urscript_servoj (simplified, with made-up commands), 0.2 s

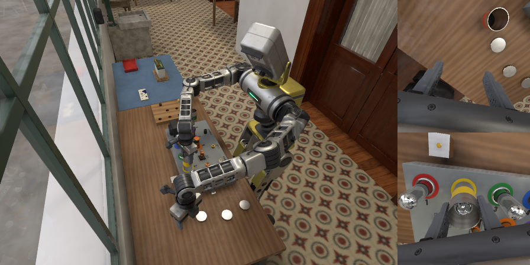R joints 88 3 -92 70 -92 87 51, 476 41 134, 0 0 -100, 28 -96 0, 45. L joints 104 33 -121 42 -65 84 -59, 591 363 194, 0 0 -100, -90 -44 0, 68. Torso joints 439. Base. Camera 697 768 1020, -27 -68 -69, -92 38 -2
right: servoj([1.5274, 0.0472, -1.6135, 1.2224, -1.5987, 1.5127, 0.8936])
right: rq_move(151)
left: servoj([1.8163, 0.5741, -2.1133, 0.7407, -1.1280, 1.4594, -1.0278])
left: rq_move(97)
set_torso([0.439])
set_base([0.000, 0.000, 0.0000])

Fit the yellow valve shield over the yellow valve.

right: servoj([1.5046, 0.0430, -1.6271, 1.2088, -1.6101, 1.4913, 0.8856])
right: rq_move(174)
left: servoj([1.8082, 0.5640, -2.1115, 0.7178, -1.1248, 1.4643, -1.0384])
set_base([0.000, 0.000, 0.0001])
